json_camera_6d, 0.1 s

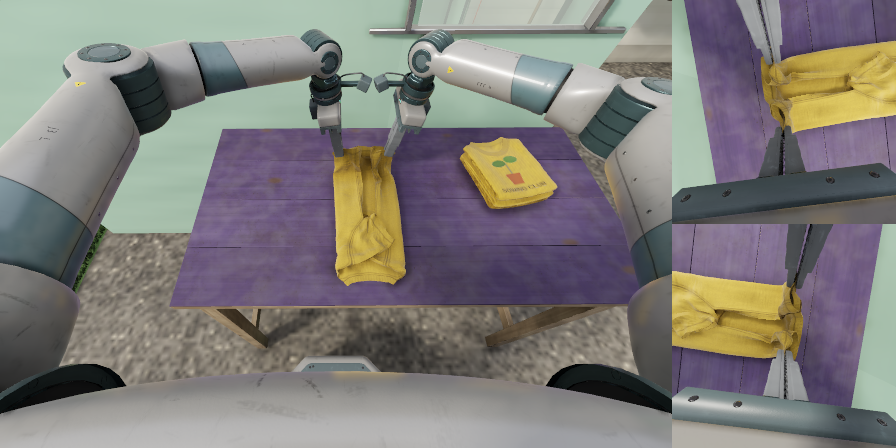R 144 -199 774, -16 50 85, 0 -86 50, 2. L 8 -199 774, 15 50 85, 1 86 -51, 4. Base. Head 0 58. Camera 650, 0 -53 -85
{"right": {"position": [0.144, -0.199, 0.774], "rotation": [-0.988, -0.076, -0.135, -0.002, -0.865, 0.502], "gripper": 0.002}, "left": {"position": [0.008, -0.199, 0.774], "rotation": [0.988, -0.083, -0.131, 0.006, 0.862, -0.506], "gripper": 0.004}, "base": [0.000, 0.000, 0.000], "head": [0.000, 1.011]}

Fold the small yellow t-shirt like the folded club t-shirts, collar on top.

{"right": {"position": [0.144, -0.184, 0.737], "rotation": [-0.988, -0.076, -0.136, -0.003, -0.863, 0.504], "gripper": 0.001}, "left": {"position": [0.008, -0.183, 0.736], "rotation": [0.988, -0.082, -0.131, 0.005, 0.865, -0.503], "gripper": 0.000}, "base": [0.000, 0.000, 0.000], "head": [0.000, 1.011]}
